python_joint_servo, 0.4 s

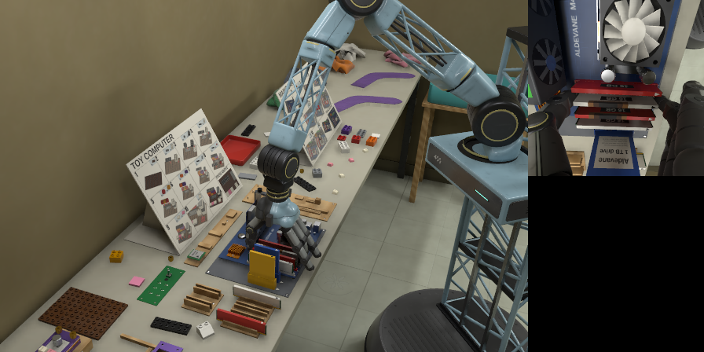R joints 28 49 31 112 -46 33 -105, 662 -39 33, -1 0 -100, -76 65 1, 126, tips 0 -75 177, 30 107 171, 0 74 179, -30 108 171. Torso joints 516. Camera 1098 1171 1015, -27 -82 -50, -95 30 1
arm.servo_j([0.492, 0.856, 0.542, 1.953, -0.804, 0.572, -1.835])
arm.gripper.move(0.126)
arm.move_thumb(0.000, -0.075, 0.177)
arm.move_index(0.030, 0.107, 0.171)
arm.move_middle(0.000, 0.074, 0.179)
arm.move_ring(-0.030, 0.108, 0.171)
torso.move(0.516)

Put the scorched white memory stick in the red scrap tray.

arm.servo_j([0.491, 0.855, 0.541, 1.953, -0.804, 0.570, -1.832])
arm.gripper.move(0.127)
arm.move_thumb(0.000, -0.077, 0.177)
arm.move_index(0.030, 0.106, 0.171)
arm.move_middle(0.000, 0.075, 0.179)
arm.move_ring(-0.030, 0.106, 0.171)
